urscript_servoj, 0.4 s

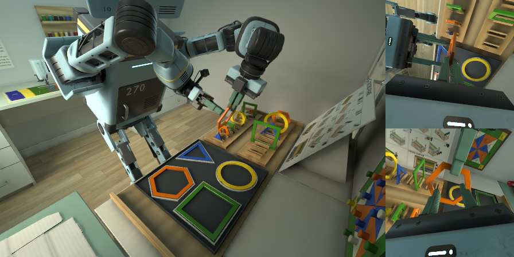R joints 143 -9 -121 118 -139 95 106, 487 50 972, 94 1 -34, 18 -86 48, 46. L joints 133 10 -101 64 124 -101 144, 528 51 1006, -35 -1 -94, 94 0 -35, 5. Torso joints 386. Base. Camera 790 -460 1253, -56 65 -51, 76 65 -1
servoj([2.4978, -0.1500, -2.1068, 2.0577, -2.4259, 1.6601, 1.8545]) # right
rq_move(149) # right
servoj([2.3297, 0.1698, -1.7659, 1.1180, 2.1557, -1.7606, 2.5187]) # left
rq_move(243) # left
set_torso([0.386])
set_base([0.000, 0.000, 0.0000])

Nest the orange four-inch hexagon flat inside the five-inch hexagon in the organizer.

servoj([2.4801, -0.1384, -2.1270, 2.0120, -2.4512, 1.6170, 1.8350]) # right
rq_move(112) # right
rq_move(255) # left
